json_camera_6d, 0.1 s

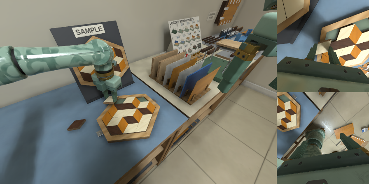R 239 -15 223, 0 73 68, 100 -5 5, 110. L -128 26 493, -1 74 67, 90 30 -32, 37. Base. Camera 420, 0 -73 -68
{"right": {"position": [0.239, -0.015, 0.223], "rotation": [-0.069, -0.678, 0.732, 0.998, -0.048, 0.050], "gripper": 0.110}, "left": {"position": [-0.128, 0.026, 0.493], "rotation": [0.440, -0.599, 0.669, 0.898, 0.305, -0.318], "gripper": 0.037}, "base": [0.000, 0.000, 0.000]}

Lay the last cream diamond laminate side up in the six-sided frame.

{"right": {"position": [0.239, -0.015, 0.223], "rotation": [-0.069, -0.678, 0.732, 0.998, -0.048, 0.050], "gripper": 0.110}, "left": {"position": [-0.101, 0.019, 0.507], "rotation": [0.412, -0.614, 0.673, 0.911, 0.289, -0.294], "gripper": 0.027}, "base": [0.000, 0.000, 0.001]}
